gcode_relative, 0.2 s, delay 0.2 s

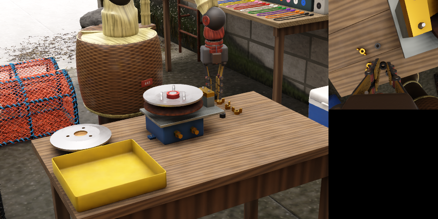R 611 -5 75, 0 0 -100, -53 -85 0, 19. Base. Camera 1846 -1271 727, -71 59 -37, 65 76 -4

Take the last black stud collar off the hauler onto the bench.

G91 G1 X-0.4 Y-0.1 Z-11.2 A0.0 B-0.2 C0.0 S0.3
